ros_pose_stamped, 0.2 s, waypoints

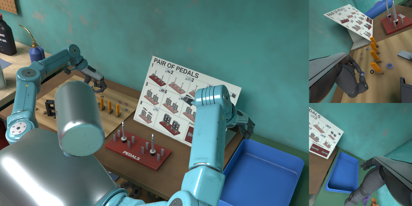R 422 -340 361, 0 0 -100, 97 -26 0, 96, tips 15 -12 123, 21 106 124, 4 106 125. L 598 458 54, -8 -7 -99, -65 76 0, 6, tips 18 -32 106, 18 -61 108, 6 -44 65. Base. Camera -293 -671 1067, 61 52 -60, 66 -75 1
right_pose: {position: {x: 0.4216, y: -0.3401, z: 0.3614}, orientation: {x: -0.793, y: -0.609, z: -0.001, w: 0.000}}
right_gripper: {position: 0.0960}
right_thumb: {thumb_x: 0.0150, thumb_y: -0.0121, thumb_z: 0.1231}
right_index: {index_x: 0.0212, index_y: 0.1056, index_z: 0.1242}
right_middle: {middle_x: 0.0040, middle_y: 0.1063, middle_z: 0.1253}
left_pose: {position: {x: 0.5976, y: 0.4579, z: 0.0538}, orientation: {x: 0.343, y: -0.938, z: 0.019, w: 0.048}}
left_gripper: {position: 0.0057}
left_thumb: {thumb_x: 0.0179, thumb_y: -0.0319, thumb_z: 0.1058}
left_index: {index_x: 0.0184, index_y: -0.0608, index_z: 0.1078}
left_middle: {middle_x: 0.0065, middle_y: -0.0444, middle_z: 0.0651}
base: {forward: 0.0000, left: 0.0000, turn_left: 0.000}

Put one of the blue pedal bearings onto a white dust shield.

right_pose: {position: {x: 0.4219, y: -0.3401, z: 0.3610}, orientation: {x: -0.793, y: -0.609, z: 0.000, w: 0.000}}
right_thumb: {thumb_x: 0.0150, thumb_y: -0.0120, thumb_z: 0.1231}
left_pose: {position: {x: 0.5892, y: 0.4248, z: 0.0880}, orientation: {x: 0.376, y: -0.925, z: 0.020, w: 0.048}}
left_gripper: {position: 0.0024}
left_thumb: {thumb_x: 0.0176, thumb_y: -0.0333, thumb_z: 0.1045}
left_index: {index_x: 0.0181, index_y: -0.0575, index_z: 0.1060}
left_middle: {middle_x: 0.0065, middle_y: -0.0445, middle_z: 0.0650}
